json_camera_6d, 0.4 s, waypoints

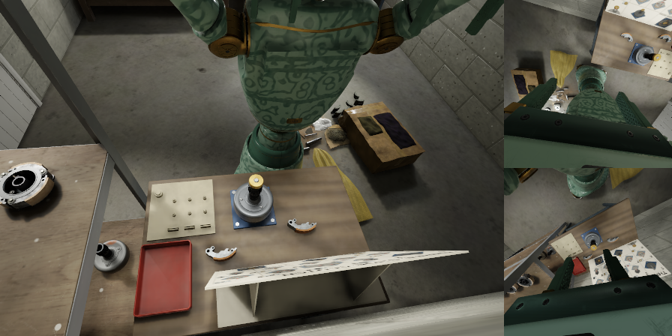R 38 -271 426, -7 63 77, 99 13 -2, 55. L 352 -256 445, -6 58 81, -99 8 -13, 110. Base. Camera 1527, 6 -56 -83
{"right": {"position": [0.038, -0.271, 0.426], "rotation": [0.109, -0.763, 0.638, 0.992, 0.126, -0.019], "gripper": 0.055}, "left": {"position": [0.352, -0.256, 0.445], "rotation": [0.140, 0.811, -0.568, -0.988, 0.078, -0.132], "gripper": 0.110}, "base": [0.000, 0.000, 0.000]}

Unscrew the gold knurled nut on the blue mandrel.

{"right": {"position": [0.036, -0.233, 0.447], "rotation": [0.747, -0.470, 0.470, 0.654, 0.646, -0.393], "gripper": 0.052}, "left": {"position": [0.352, -0.256, 0.446], "rotation": [0.140, 0.811, -0.568, -0.988, 0.078, -0.132], "gripper": 0.110}, "base": [0.000, 0.000, 0.000]}
